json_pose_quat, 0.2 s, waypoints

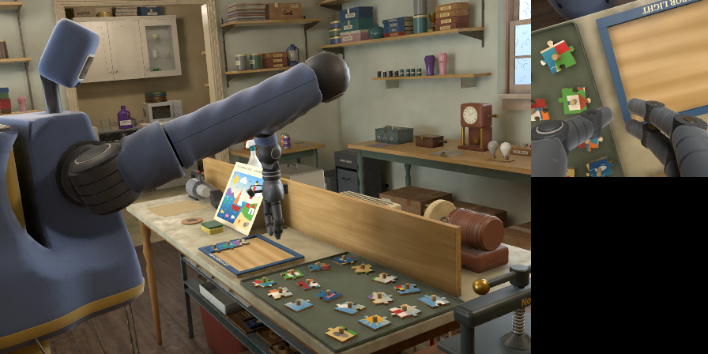R 698 -39 129, 2 1 -100, 48 88 2, 17, tips 0 -20 176, 15 19 178, -15 19 178. Base. Camera -373 -1386 656, 60 78 -20, 78 -62 -8
{"arm": {"position": [0.698, -0.039, 0.129], "rotation": [0.010, 0.248, 0.969, 0.009], "gripper": 0.017, "thumb": [0.000, -0.020, 0.176], "index": [0.015, 0.019, 0.178], "middle": [-0.015, 0.019, 0.178]}, "base": [0.000, 0.000, 0.000]}

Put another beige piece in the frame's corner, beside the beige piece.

{"arm": {"position": [0.686, -0.104, 0.129], "rotation": [0.004, 0.294, 0.956, 0.002], "thumb": [0.000, -0.019, 0.177]}}
